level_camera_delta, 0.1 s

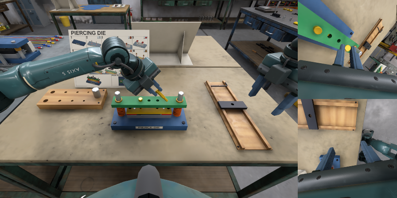R 331 267 277, 0 100 0, 27 0 -96, 68. L 28 314 382, 54 80 26, 71 -60 37, 14. Base. Head 0 43. Camera 478, 0 68 73, 100 0 0

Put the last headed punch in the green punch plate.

R500500500 L502492498538536529486 B500500500
